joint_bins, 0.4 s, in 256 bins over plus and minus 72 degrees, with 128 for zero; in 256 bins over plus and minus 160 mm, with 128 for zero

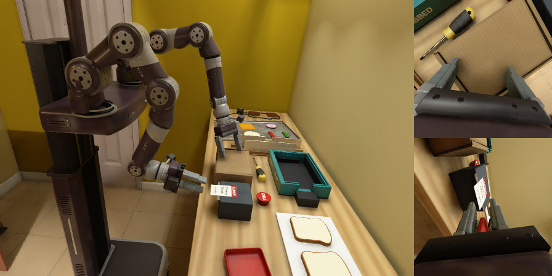R joints 1 51 84 70 2 -102 90, 402 -200 95, 97 -4 -24, 24 0 97, 28. L joints -10 61 4 102 122 17 23, 517 54 100, 32 -31 -90, -72 -69 -2, 94. Torso joints 882. Base. Camera 421 -920 606, -1 91 -42, 100 4 6

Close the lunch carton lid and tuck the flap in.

126 135 127 121 130 126 128 77 128 127 128 129 127 128 129 254 128 128 128 128
